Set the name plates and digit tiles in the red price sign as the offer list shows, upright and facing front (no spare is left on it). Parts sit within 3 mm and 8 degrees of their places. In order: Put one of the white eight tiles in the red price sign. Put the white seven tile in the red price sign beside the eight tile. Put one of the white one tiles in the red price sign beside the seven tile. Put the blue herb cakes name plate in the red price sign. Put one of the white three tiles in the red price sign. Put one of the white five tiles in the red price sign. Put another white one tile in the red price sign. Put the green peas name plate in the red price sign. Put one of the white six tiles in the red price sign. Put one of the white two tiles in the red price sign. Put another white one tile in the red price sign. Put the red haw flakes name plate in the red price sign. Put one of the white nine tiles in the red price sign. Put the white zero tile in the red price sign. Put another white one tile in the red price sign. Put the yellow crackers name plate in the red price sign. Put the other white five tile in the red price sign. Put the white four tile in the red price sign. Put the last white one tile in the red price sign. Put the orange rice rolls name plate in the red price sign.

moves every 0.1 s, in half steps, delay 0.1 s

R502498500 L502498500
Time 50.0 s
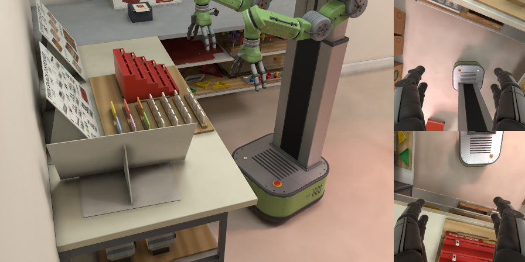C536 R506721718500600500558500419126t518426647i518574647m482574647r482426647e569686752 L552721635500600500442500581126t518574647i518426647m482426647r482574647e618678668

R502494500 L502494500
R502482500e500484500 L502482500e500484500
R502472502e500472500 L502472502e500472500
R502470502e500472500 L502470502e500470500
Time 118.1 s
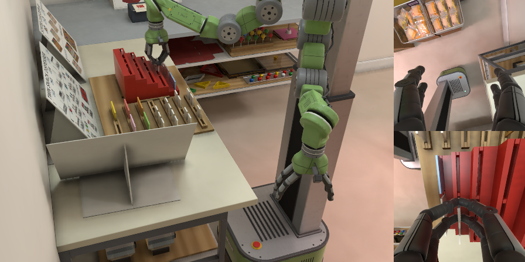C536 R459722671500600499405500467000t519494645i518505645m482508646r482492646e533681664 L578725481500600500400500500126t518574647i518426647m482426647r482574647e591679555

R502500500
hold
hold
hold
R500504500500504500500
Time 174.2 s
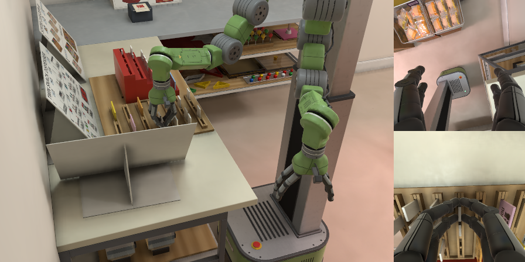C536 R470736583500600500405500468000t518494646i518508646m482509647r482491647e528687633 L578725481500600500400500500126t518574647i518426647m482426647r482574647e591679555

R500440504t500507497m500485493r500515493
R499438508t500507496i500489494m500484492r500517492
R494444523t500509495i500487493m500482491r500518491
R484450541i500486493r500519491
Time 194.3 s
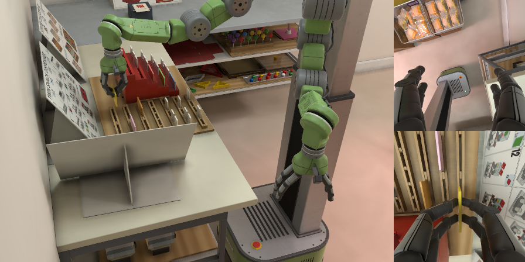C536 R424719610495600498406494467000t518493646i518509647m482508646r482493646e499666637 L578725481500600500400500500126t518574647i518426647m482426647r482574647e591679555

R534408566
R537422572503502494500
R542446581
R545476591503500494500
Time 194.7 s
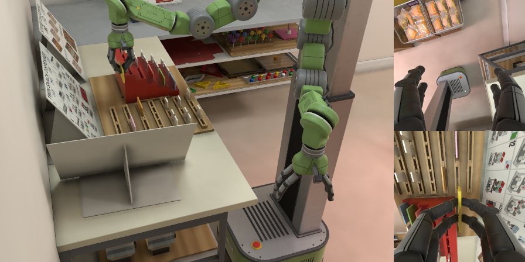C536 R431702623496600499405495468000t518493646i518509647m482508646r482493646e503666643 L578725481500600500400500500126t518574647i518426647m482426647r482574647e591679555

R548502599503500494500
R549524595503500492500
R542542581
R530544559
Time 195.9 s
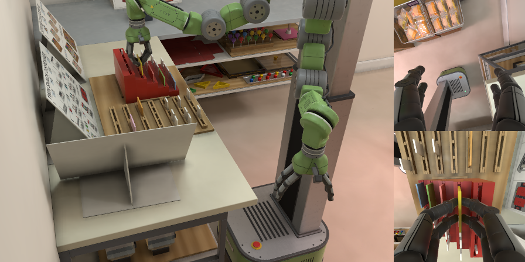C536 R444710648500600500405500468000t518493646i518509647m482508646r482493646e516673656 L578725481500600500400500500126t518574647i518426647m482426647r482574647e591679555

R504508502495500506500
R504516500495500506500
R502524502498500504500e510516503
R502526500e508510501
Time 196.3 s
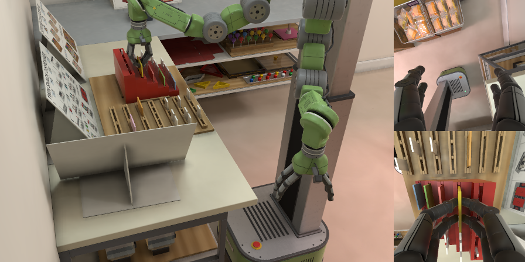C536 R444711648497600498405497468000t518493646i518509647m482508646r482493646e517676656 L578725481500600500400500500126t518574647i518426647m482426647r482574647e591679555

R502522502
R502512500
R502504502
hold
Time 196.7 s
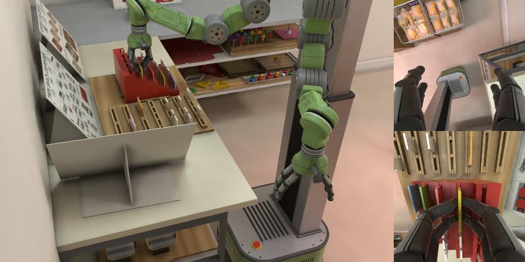C536 R444716648497600498405496468000t518493647i518509647m482508646r482493646e519678656 L578725481500600500400500500126t518574647i518426647m482426647r482574647e591679555

hold
Rt500506498i500491496m500492497r500508497
Rt500501500i500499500m500499500r500501500
Rt500499500i500501500m500501500r500499500
Rt500499500i500502500m500502500r500499500
R502500500t500498499i500502499m500502499r500498499
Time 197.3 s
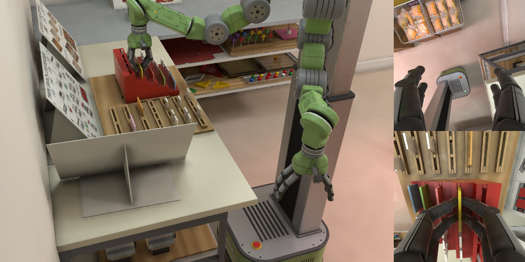C536 R444716648497600498405496468003t518491647i518510647m482510647r482491647e519678657 L578725481500600500400500500126t518574647i518426647m482426647r482574647e591679555

Rt500497499i500502499m500502499r500497499
Rt500493500i500506500m500506500r500494500
Rt500494500i500505500
Ri500503500m500504500
Ri500501500m500501500r500498500
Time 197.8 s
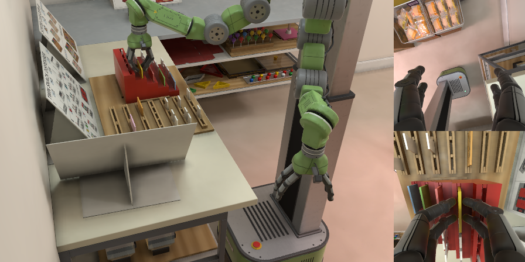C536 R444716648497600498405496468014t518485647i518515647m482515646r482486646e519678656 L578725481500600500400500500126t518574647i518426647m482426647r482574647e591679555

R502494502
R502486502
R502472500
R504458500
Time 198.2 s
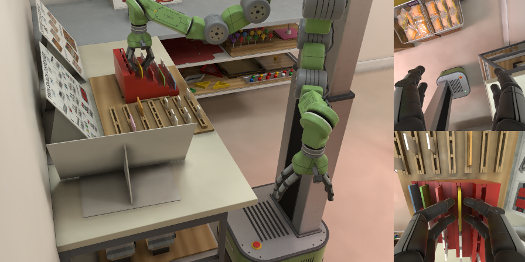C536 R444715648497600498405496468016t518484647i518516646m482516646r482484646e519678656 L578725481500600500400500500126t518574647i518426647m482426647r482574647e591679555

R513456491
R526464477
R544484458
R562502444500500498500
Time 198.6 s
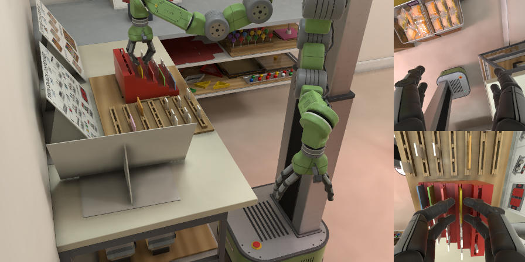C536 R446707646496600498405496468016t518484647i518516646m482516646r482484646e520674656 L578725481500600500400500500126t518574647i518426647m482426647r482574647e591679555

R575522433
R577532429500500498500
R575540429500500496500
R575544429
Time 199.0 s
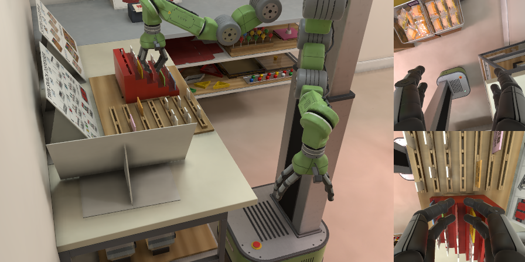C536 R460710633497600498405496468016t518484647i518516646m482516646r482484646e530678652 L579725481500600500400500500126t518574647i518426647m482426647r482574647e591679555

R575546431500500498500
R575546431500500498500
R575546431
R573544431500500496500
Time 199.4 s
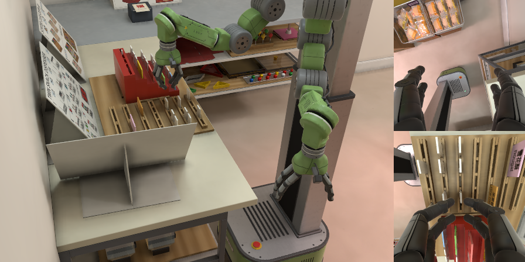C536 R475720618498600500405498468016t518484647i518516646m482516646r482484646e540686650 L578725481500600500400500500126t518574647i518426647m482426647r482574647e591679555

R567544438
R555546449
R540546466
R522544482
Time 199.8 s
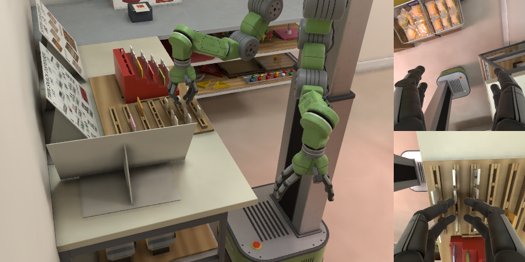C536 R489729605500600501405500468016t518484647i518516646m482516646r482484646e546692649 L579725481500600500400500500126t518574647i518426647m482426647r482574647e591679555

R509536495
R504526500
R502514502
Re506470505
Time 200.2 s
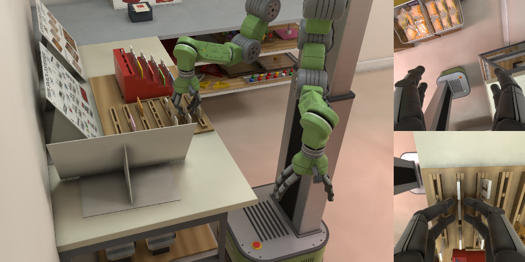C536 R492737602500600500405500468016t518484647i518516646m482516646r482484646e548695650 L578725481500600500400500500126t518574647i518426647m482426647r482574647e591679555

hold
hold
Rt500505500i500495500m500496500r500505500
hold
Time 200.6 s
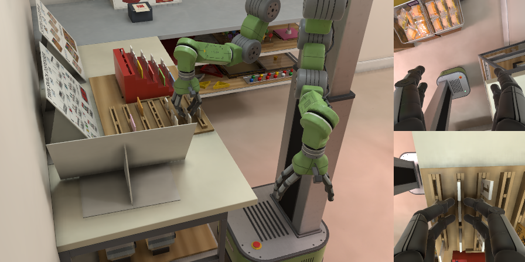C536 R492738602500600500405500468016t518484647i518516646m482516646r482484646e549695650 L579725481500600500400500500126t518574647i518426647m482426647r482574647e591679555

Rt500505500i500495500m500496500
Rt500505500i500495500m500496500r500505500
Rt500505500i500495500m500496500r500505500
Rt500505500i500495500m500496500r500505500
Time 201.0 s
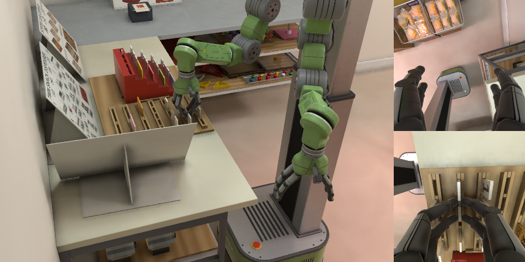C536 R492738602500600500405500468003t518491647i518510647m482511646r482490647e549695650 L578725481500600500400500500126t518574647i518426647m482426647r482574647e591679555

Rt500504500i500495500m500495500r500505500
Rt500502499i500496498m500495498r500505498
Rt500506496i500490494m500489494r500511494
Rt500510494i500485491m500484491r500517490
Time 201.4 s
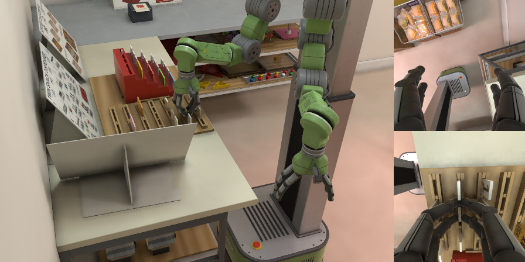C536 R492738602500600500405500468000t518494647i518506647m482509647r482492647e549695650 L578725481500600500400500500126t518574647i518426647m482426647r482574647e591679555

R502494502r500516492
R502486502m500485493
R500472502
R500456502
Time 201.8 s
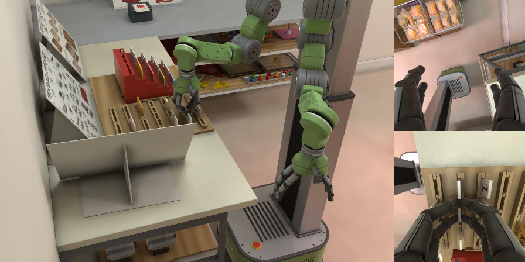C536 R492736602500600500405500468000t519495646i518506645m482509646r482493646e549695650 L578725481500600500400500500126t518574647i518426647m482426647r482574647e591679555

R493446509
R484444522
R468446539
R452448557
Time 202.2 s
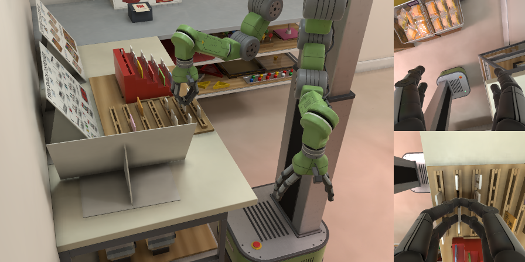C536 R489725605500600499405499468000t519495646i518506645m482509646r482493646e547692649 L579725481500600500400500500126t518574647i518426647m482426647r482574647e591679555

R441450570
R434450578
R434450580
R434452578
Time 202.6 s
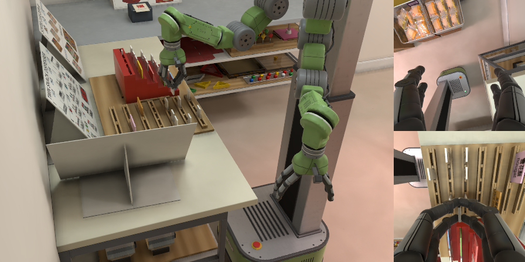C536 R478716617500600499405500468000t519495646i518506645m482509646r482493646e542682651 L578725481500600500400500500126t518574647i518426647m482426647r482574647e591679555

R434454578
R432454580
R434458580
R432462580
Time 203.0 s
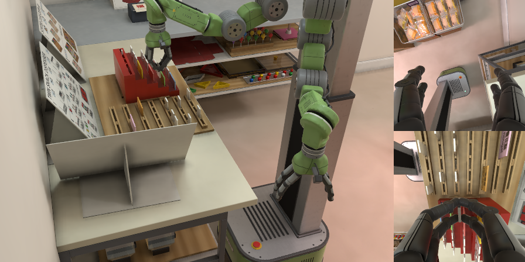C536 R463706635500600499405500468000t519495646i518506645m482509646r482493646e533672653 L578725481500600500400500500126t518574647i518426647m482426647r482574647e591679555

R430468581
R429472583
R429474585
R429478583
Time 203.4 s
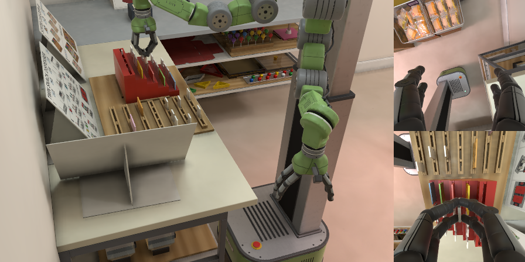C536 R448700652501600499405500468000t519495646i518506645m482509646r482493646e521665657 L578725481500600500400500500126t518574647i518426647m482426647r482574647e591679555

R427480583
R427482583
R427484583
R430486581
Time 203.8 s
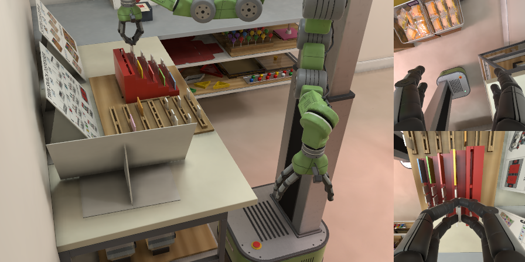C536 R433696669501600499405501468000t519495646i518506645m482509646r482493646e507659663 L578725481500600500400500500126t518574647i518426647m482426647r482574647e591679555

R439492570
R452504555
R472520535
R488532515
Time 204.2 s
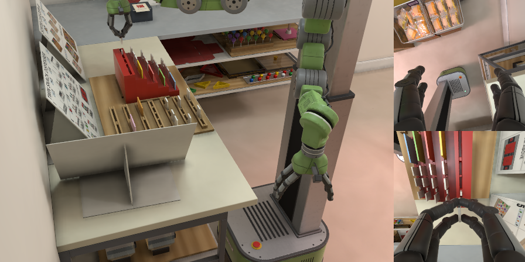C536 R421696683501600499405501468000t519495646i518506645m482509646r482493646e495653671 L578725481500600500400500500126t518574647i518426647m482426647r482574647e591679555

R498534502
R502526498
R502516498
hold
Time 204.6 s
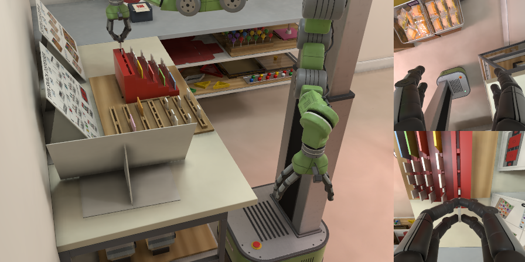C536 R420702684500600500405500468000t519495646i518506645m482509646r482493646e494656672 L578725481500600500400500500126t518574647i518426647m482426647r482574647e591679555

hold
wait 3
R504498498
R504498496
hold
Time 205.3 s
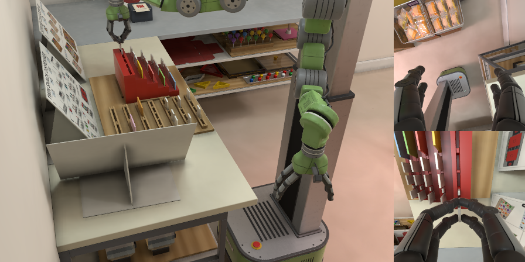C536 R420703683500600500405500468000t519495646i518506645m482509646r482493646e494657672 L578725481500600500400500500126t518574647i518426647m482426647r482574647e591679555

hold
hold
R502504502
R504512502
R504520502
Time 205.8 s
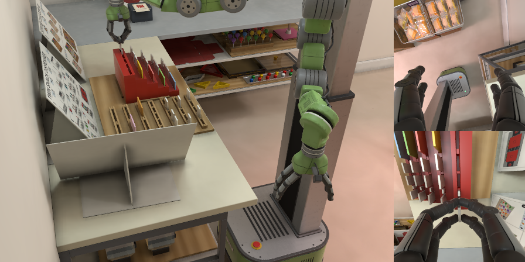C536 R420703683500600500405500468000t519495646i518506645m482509646r482493646e494657671 L578725481500600500400500500126t518574647i518426647m482426647r482574647e591679555

R504526500
R502522500
R502516500
R502506500
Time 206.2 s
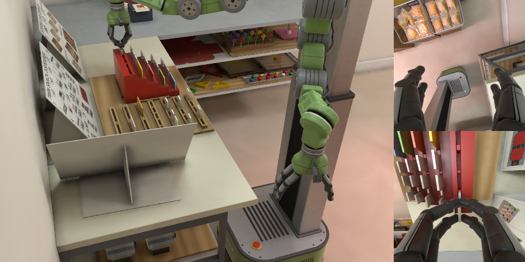C536 R420708683500600500405500468000t519495646i518506645m482509646r482493646e495660671 L578725481500600500400500500126t518574647i518426647m482426647r482574647e591679555

hold
hold
Rt500509496i500487494
Rt500504497i500492496m500490496r500509495
Rt500496500i500502500m500500499r500499499
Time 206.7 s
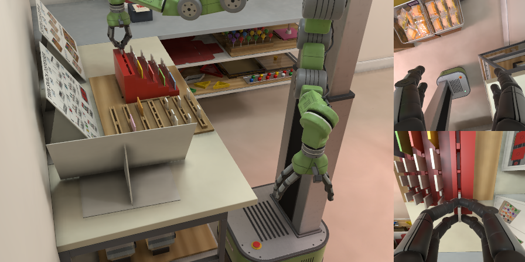C536 R420709683500600500405500468000t519495646i518506645m482509646r482493646e495660671 L578725481500600500400500500126t518574647i518426647m482426647r482574647e591679555

Rt500490501i500509501m500506501r500492500
Ri500510502m500508501r500492501
Rt500493501i500509501m500508501r500492501
Rm500504500r500496500
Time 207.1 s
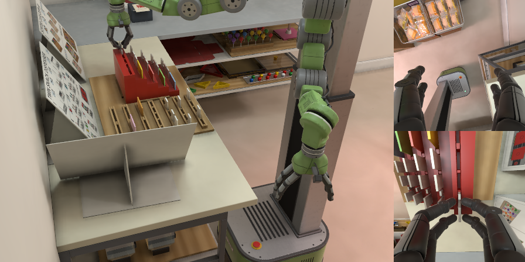C536 R420709683500600500405500468011t519486647i518513646m482514646r482486646e495660671 L578725481500600500400500500126t518574647i518426647m482426647r482574647e591679555

Ri500502500m500501500r500499500
hold
R502490500
R502480500
R504464498
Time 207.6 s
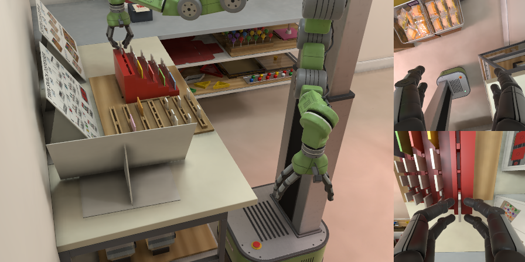C536 R420709683500600500405500468016t519484647i518516646m482516646r482484646e495660671 L578725481500600500400500500126t518574647i518426647m482426647r482574647e591679555

R509454493
R523460476
R539476456
R557496435
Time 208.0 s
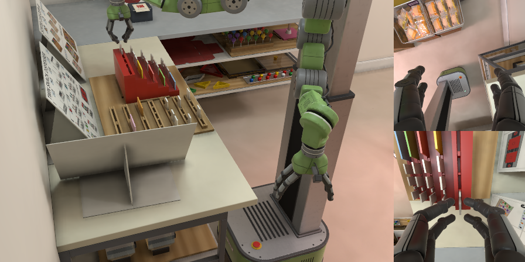C536 R422701682499600500405499468016t519484647i518516646m482516647r482484646e496658671 L578725481500600500400500500126t518574647i518426647m482426647r482574647e591679555

R566510420
R575520411
R575520409
R575522411
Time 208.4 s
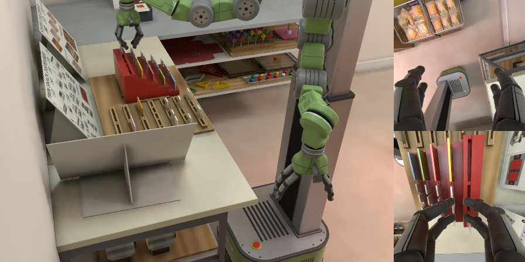C536 R434702666499600500405499468016t519484647i518516646m482516647r482484646e507665663 L578725481500600500400500500126t518574647i518426647m482426647r482574647e591679555

R575522413
R575524413
R573524413
R573528413
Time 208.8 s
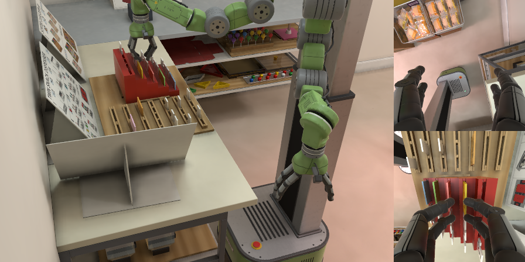C536 R447706650499600500405499468016t519484647i518516646m482516647r482484646e521672656 L578725481500600500400500500126t518574647i518426647m482426647r482574647e591679555

R573532415
R573536415
R571538417
R571538417
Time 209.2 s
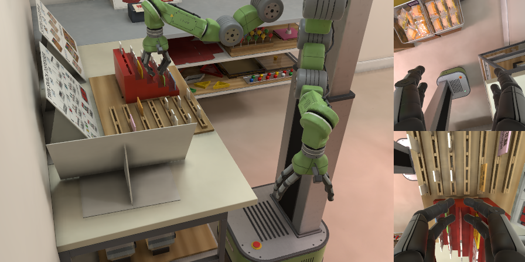C536 R463712630499600500405499468016t519484647i518516646m482516647r482484646e532678652 L578725481500600500400500500126t518574647i518426647m482426647r482574647e591679555

R571536417
R570536419
R570538419
R570538419
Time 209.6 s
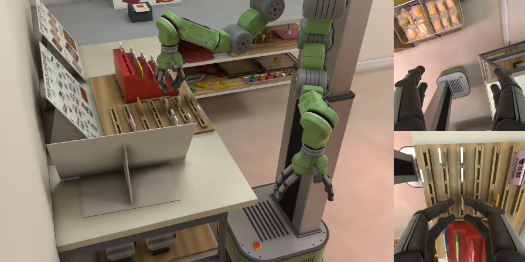C536 R478720613499600500405500468016t519484647i518516646m482516647r482484646e540686648 L578725481500600500400500500126t518574647i518426647m482426647r482574647e591679555

R570536421
R561538430
R548540445
R529542467
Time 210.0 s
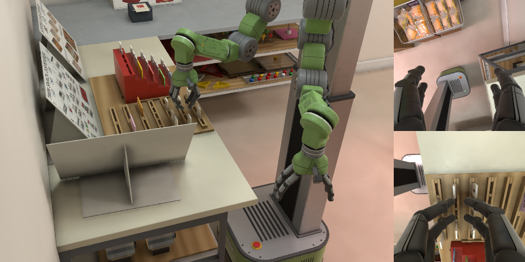C536 R491728596499600501405500468016t519484647i518516646m482516647r482484646e545692645 L578725481500600500400500500126t518574647i518426647m482426647r482574647e591679555

R514540485
R504532498
R502520502
R502510504
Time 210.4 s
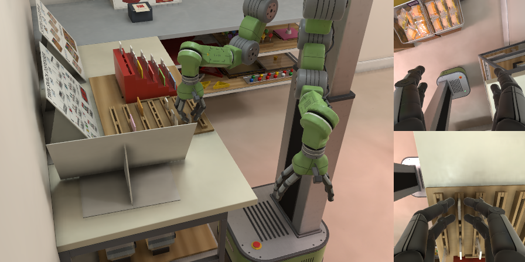C536 R495736591500600501405500468016t519484647i518516646m482516647r482484646e546694645 L578725480500600500400500500126t518574647i518426647m482426647r482574647e591679555

R502502502
Re504470502
Re502470502
Re502470502
Re502470502
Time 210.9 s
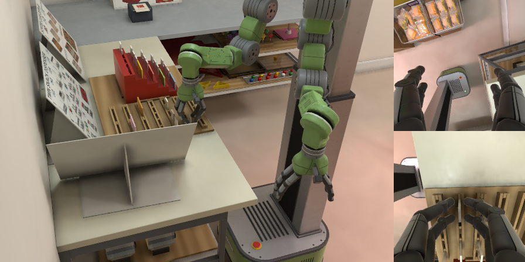C536 R495738591500600500405500468016t519484647i518516646m482516647r482484646e547695646 L579725480500600500400500500126t518574647i518426647m482426647r482574647e591679555

R500500504
R499500506
Re502470504
Re502470502
Re502470502
Re502470502
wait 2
Rt500505500i500495500m500495500r500505500
hold
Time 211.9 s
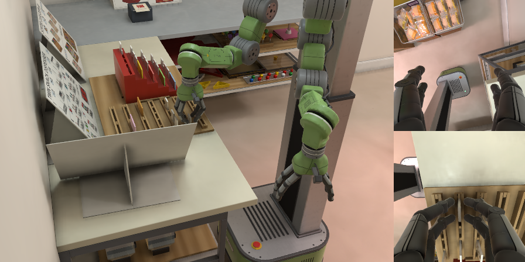C536 R495738592500600500405500468016t519484647i518516646m482516647r482484646e547695646 L578725481500600500400500500126t518574647i518426647m482426647r482574647e591679555

Rt500505500i500495500m500495500r500505500
Rt500505500i500495500m500495500r500505500
Rt500505500i500495500m500495500r500505500
Rt500505500i500495500m500495500r500505500
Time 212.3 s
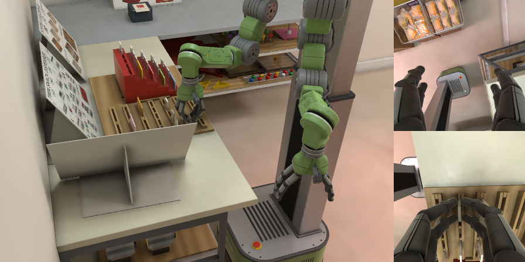C536 R495738592500600500405500468005t519490647i518511647m482511647r482489647e547695646 L578725481500600500400500500126t518574647i518426647m482426647r482574647e591679555

Rt500504500i500495500m500499500r500501500
Rt500503498i500495497m500494497r500506497
R500500502t500507496i500489494m500487494r500512494
Rm500487494r500513494
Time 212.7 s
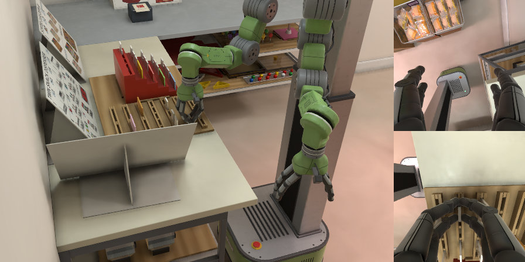C536 R495738592500600500405500468000t519494647i518507647m482509647r482491647e547695646 L579725481500600500400500500126t518574647i518426647m482426647r482574647e591679555

R500494502m500488495r500512495
R502486502
R502472502
R500456504
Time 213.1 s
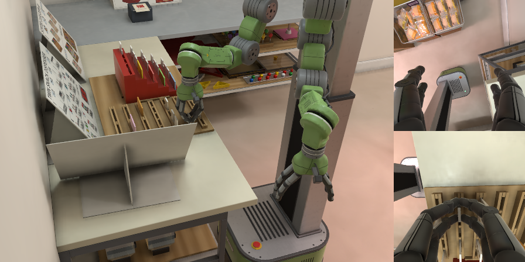C536 R495737592500600500405500468000t519495646i518506645m482508646r482492646e546695645 L578725481500600500400500500126t518574647i518426647m482426647r482574647e591679555

R493446511i500490495m500488494r500512494
R482444522t500507497i500489495m500487494r500513494
R466448541t500508496i500487494m500485493r500515493
R450454559t500509495i500486493m500484492r500516492
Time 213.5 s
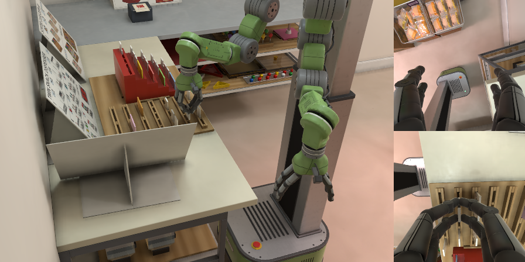C536 R493727593500600499405499468000t519494646i518506645m482508646r482492646e545692645 L579725480500600500400500500126t518574647i518426647m482426647r482574647e591679555

R438456574
R432458580
R430458579502500500500
R430458579
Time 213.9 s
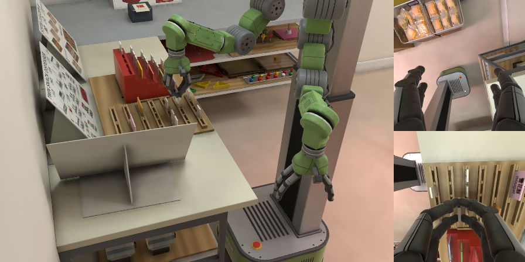C536 R481718607500600499405500468000t519495645i518506645m482508646r482492646e541683647 L578725481500600500400500500126t518574647i518426647m482426647r482574647e591679555

R432458580
R432458580
R432458580
R430458579
